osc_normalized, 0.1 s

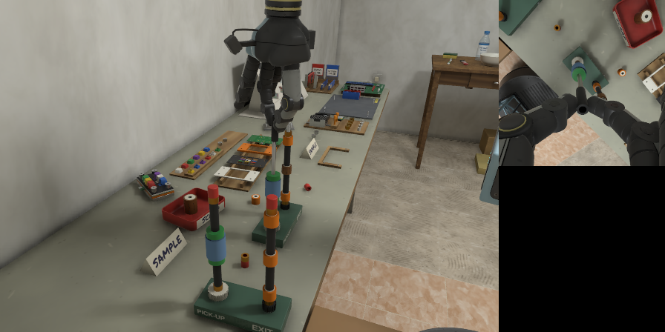R 522 253 278, 5 -3 -100, 86 -50 6, 8, tips 0 -16 176, 30 103 174, 0 15 178, -30 100 175. Camera 180 830 499, 51 -74 -43, -82 -57 0

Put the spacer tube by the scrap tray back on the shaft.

[0.000, 0.000, -0.047, 0.000, 0.000, 0.000, 1.00, 0.000, 0.000, 0.000, 0.000, 0.000, 0.000, 0.000, 0.000, 0.000, 0.000, 0.000, 0.000]
